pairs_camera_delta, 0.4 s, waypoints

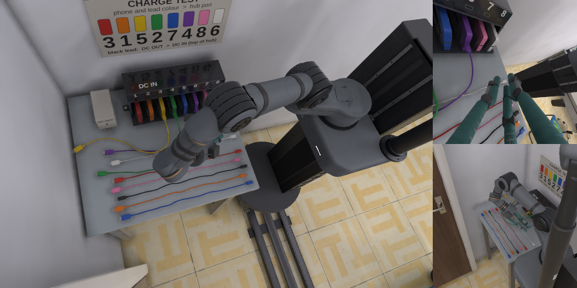R 6 -43 964, 42 -33 85, 50 -69 -52, 23. Base. Camera 960, 17 -38 -91

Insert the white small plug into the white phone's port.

position x=+66 y=+13 z=+14 rotation rx=-4.5 ry=+9.5 rz=+22.8 | base forward=+0 left=+0 turn_left=+0.0
